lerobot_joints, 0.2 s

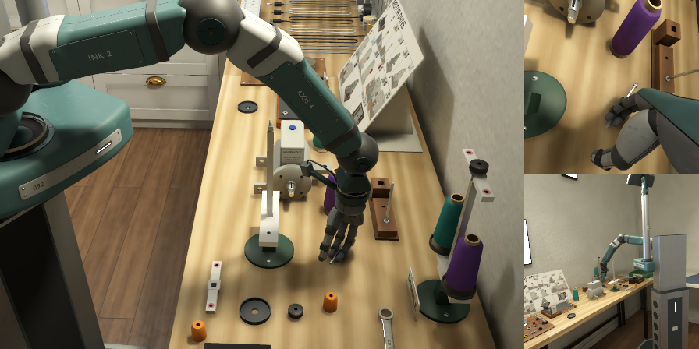R joints -41 70 72 38 -46, 478 352 32, -3 -60 -80, 4 80 -60, 50, tips 15 14 124, 24 79 126, 7 80 125. Torso joints 762. Base. Camera 845 -401 848, -46 65 -60, 81 58 0
{"j1.pos": -41.5, "j2.pos": 70.4, "j3.pos": 71.6, "j4.pos": 38.0, "j5.pos": -45.6, "grip.pos": 52, "thumb_x.pos": 15.1, "thumb_y.pos": 14.1, "thumb_z.pos": 124.2, "index_x.pos": 24.3, "index_y.pos": 79.1, "index_z.pos": 125.5, "middle_x.pos": 6.9, "middle_y.pos": 79.5, "middle_z.pos": 125.4, "t1.pos": 761.7, "forward.pos": 0.0, "left.pos": 0.0, "turn_left.pos": 0.0}

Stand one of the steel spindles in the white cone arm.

{"j1.pos": -40.7, "j2.pos": 71.4, "j3.pos": 69.2, "j4.pos": 39.3, "j5.pos": -52.8, "grip.pos": 52, "thumb_x.pos": 15.2, "thumb_y.pos": 14.0, "thumb_z.pos": 124.2, "index_x.pos": 23.4, "index_y.pos": 79.3, "index_z.pos": 125.4, "middle_x.pos": 6.9, "middle_y.pos": 79.8, "middle_z.pos": 125.4, "t1.pos": 761.6, "forward.pos": 0.2, "left.pos": 0.0, "turn_left.pos": 0.0}
